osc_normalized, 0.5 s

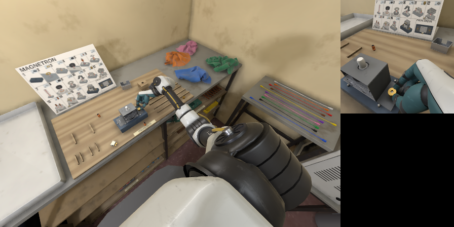R 542 -238 71, -14 62 -77, 98 22 0, 0, tips 10 40 122, 16 58 125, 6 44 70, -10 40 62, -21 40 56. Base. Head -41 53. Camera 49 -55 677, 45 -39 -80, -65 -76 0

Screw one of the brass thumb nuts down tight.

[-0.009, 0.000, 0.002, -0.001, -0.009, -0.537, 1.00, -0.004, -0.014, 0.015, -0.007, 0.017, 0.016, 0.000, 0.001, -0.028, 0.001, 0.002, -0.023, -0.004, 0.002, -0.015, 0.000, 0.000, 0.000, 0.000, 0.000]
